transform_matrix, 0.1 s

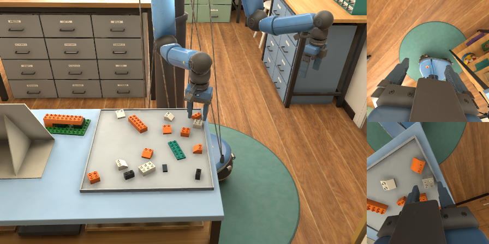R 413 -319 921, 0 0 -100, 84 55 0, 47. L 551 217 983, 0 0 -100, 0 -100 0, 94. Base. Camera 1158 -1092 1698, -58 55 -60, 67 74 2
right matrix: -0.548 0.836 -0.001 0.413 0.836 0.548 0.000 -0.319 0.001 -0.001 -1.000 0.921; gripper: 0.047
left matrix: 1.000 0.000 0.000 0.551 0.000 -1.000 0.000 0.217 0.000 0.000 -1.000 0.983; gripper: 0.094
base: 0.000 0.000 0.000

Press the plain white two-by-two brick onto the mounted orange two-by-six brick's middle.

right matrix: -0.548 0.836 0.000 0.414 0.836 0.548 0.001 -0.318 0.001 0.001 -1.000 0.920
